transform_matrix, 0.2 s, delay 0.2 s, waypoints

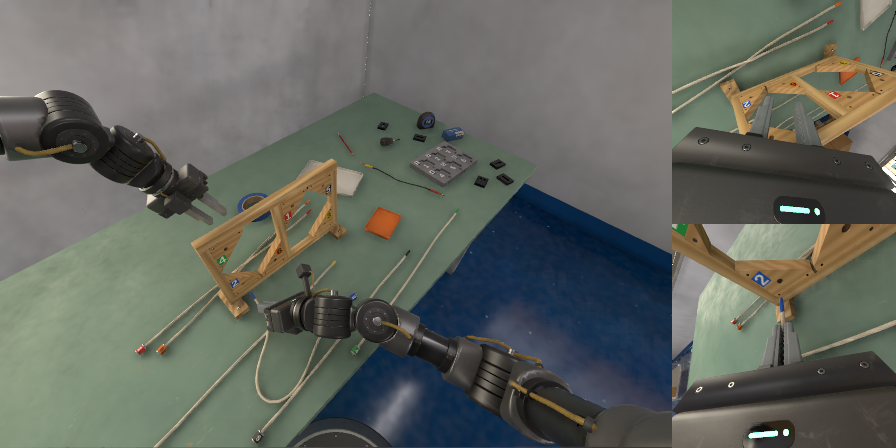R 417 166 79, 33 77 -55, 61 -62 -50, 4. L 564 272 238, 15 -43 -89, 29 -84 45, 30. Base. Head 0 50. Camera 128 0 724, 64 0 -77, 0 -100 0
right matrix: 0.718 0.612 0.331 0.417 0.169 -0.615 0.770 0.166 0.675 -0.497 -0.545 0.079; gripper: 0.004
left matrix: 0.947 0.286 0.148 0.564 0.322 -0.843 -0.430 0.272 0.002 0.455 -0.890 0.238; gripper: 0.030
base: 0.000 0.000 0.000
head: -0.001 0.871

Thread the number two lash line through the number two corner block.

right matrix: 0.719 0.609 0.335 0.419 0.165 -0.617 0.769 0.166 0.676 -0.498 -0.544 0.079; gripper: 0.000
left matrix: 0.864 0.504 0.024 0.544 0.436 -0.722 -0.537 0.292 -0.253 0.474 -0.843 0.148
head: -0.004 0.872
